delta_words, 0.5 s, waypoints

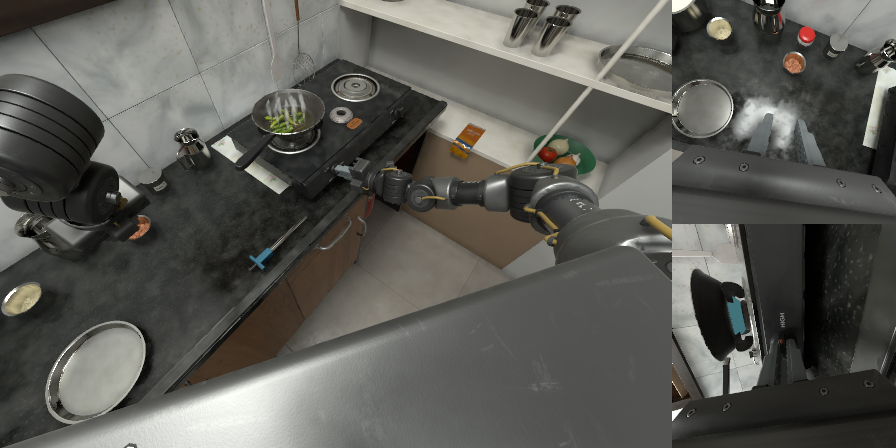R 14 617 583, -73 33 60, 36 93 -8, 9. L -386 405 245, -42 86 27, 54 0 84, 31. Base. Head -17 58. Camera 681, 0 85 53, 100 0 0

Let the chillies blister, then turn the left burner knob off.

R left 1 near 1 tipaway 0 close 3 L right 0 B500500500
